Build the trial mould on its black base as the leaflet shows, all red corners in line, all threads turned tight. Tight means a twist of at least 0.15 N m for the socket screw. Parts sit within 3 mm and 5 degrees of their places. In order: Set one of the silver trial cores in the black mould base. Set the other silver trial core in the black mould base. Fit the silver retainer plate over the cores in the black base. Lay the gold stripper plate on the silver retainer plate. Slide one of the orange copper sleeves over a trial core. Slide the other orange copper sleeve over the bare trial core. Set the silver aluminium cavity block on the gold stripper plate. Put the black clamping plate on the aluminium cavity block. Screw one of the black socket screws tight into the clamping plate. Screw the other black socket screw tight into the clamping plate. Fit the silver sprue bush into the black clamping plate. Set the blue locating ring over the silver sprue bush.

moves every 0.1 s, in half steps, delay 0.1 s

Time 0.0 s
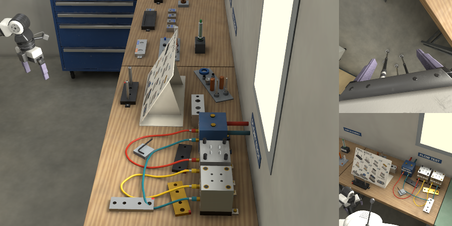C537 R353749655511599501579492439110e264724665

hold
R500494500
R500482500e500482500
R500464500e500464500
R500452500e500454500
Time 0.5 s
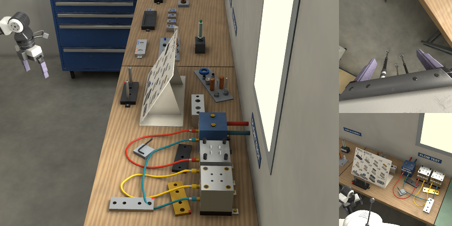C537 R353746655511599501579492439110e264722665

R500448500e503452499
R500454500e500456500
R500460500e500458500
R500472500e497466501
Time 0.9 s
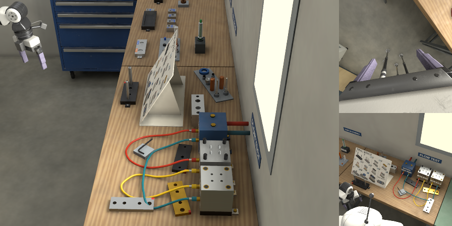C537 R353736655511599501579492439110e264712665

hold
hold
hold
hold
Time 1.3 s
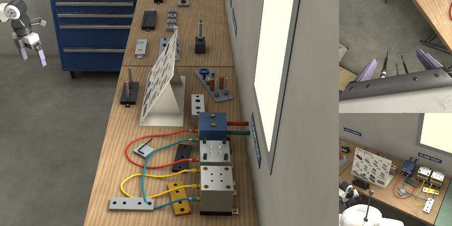C537 R353733655511599501579492439110e264708665

hold
R512498499500500500460
R528498499500500500460
R551498497501502498460
R572498497503506495500
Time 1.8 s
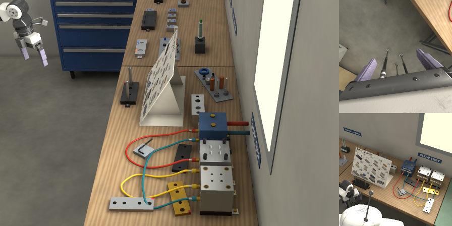C537 R355733655511599501579492439110e266707666

R592498496504508493500
R608498496505510491460
R618498494507512490460
R621496493508512489462
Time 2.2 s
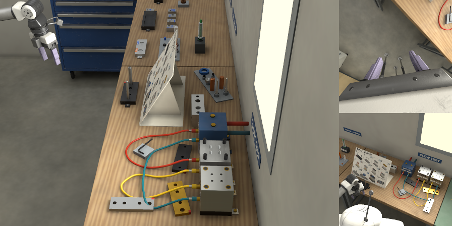C537 R374733655515599502575491434066e282702672

R622496496509514487500e603496523
R622496496509514487500e612520527
R624496495509514487500e611518517
R624496495509514487500
